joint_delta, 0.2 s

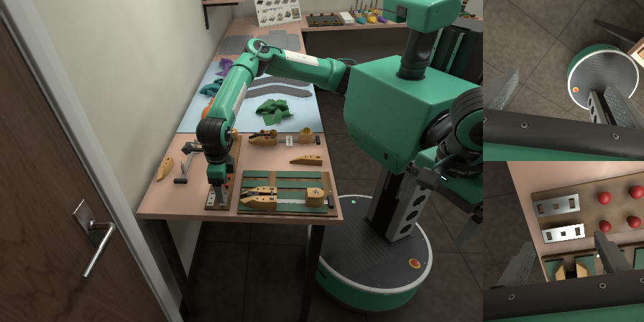R joints 112 8 -117 68 -60 78 78, 690 -17 881, 0 1 -100, -46 -89 -1, 76. L joints 149 73 -114 117 120 -112 46, 399 399 1058, 0 0 -100, 0 -100 0, 110. Torso joints 454. Base. Camera 828 599 1492, -25 -74 -63, -93 37 -7

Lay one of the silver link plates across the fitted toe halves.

R495500497502495492502500 B500500500
